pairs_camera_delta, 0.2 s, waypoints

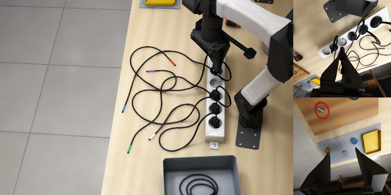R 109 -537 1671, 10 57 81, -20 81 -55, 75. L 212 -102 1347, 4 53 85, -77 56 -32, 13. Camera 2074, -6 -55 -83

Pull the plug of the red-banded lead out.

L: position x=+5 y=-67 z=+1 rotation rx=+3.8 ry=-2.2 rz=+1.4 grip=-10
